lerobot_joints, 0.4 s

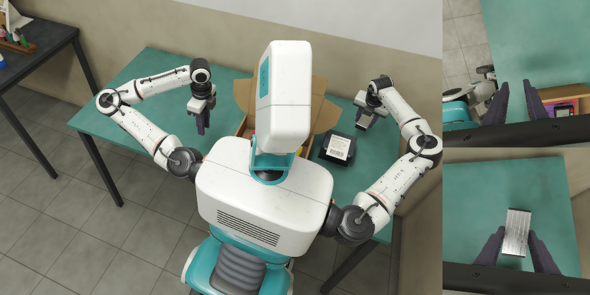R joints 105 29 -109 63 -88 72 -133, 675 -256 87, 33 -8 -94, -22 -97 0, 48. L joints 130 76 -97 132 119 -107 -30, 282 301 177, 0 0 -100, 100 1 0, 30. Torso joints 258. Base. Camera -400 -76 1018, 58 26 -77, 41 -91 1
{"right_j1.pos": 104.6, "right_j2.pos": 28.8, "right_j3.pos": -109.0, "right_j4.pos": 62.6, "right_j5.pos": -87.6, "right_j6.pos": 71.7, "right_j7.pos": -133.2, "right_grip.pos": 37, "left_j1.pos": 129.8, "left_j2.pos": 76.3, "left_j3.pos": -96.9, "left_j4.pos": 132.0, "left_j5.pos": 119.1, "left_j6.pos": -106.7, "left_j7.pos": -30.0, "left_grip.pos": 23, "t1.pos": 258.2, "forward.pos": 0.0, "left.pos": 0.0, "turn_left.pos": 0.0}

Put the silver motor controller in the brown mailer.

{"right_j1.pos": 111.3, "right_j2.pos": 36.8, "right_j3.pos": -110.0, "right_j4.pos": 75.0, "right_j5.pos": -86.5, "right_j6.pos": 74.3, "right_j7.pos": -132.0, "right_grip.pos": 33, "left_j1.pos": 129.8, "left_j2.pos": 76.3, "left_j3.pos": -96.9, "left_j4.pos": 132.1, "left_j5.pos": 119.1, "left_j6.pos": -106.7, "left_j7.pos": -29.9, "left_grip.pos": 23, "t1.pos": 258.2, "forward.pos": 0.0, "left.pos": 0.0, "turn_left.pos": 0.0}
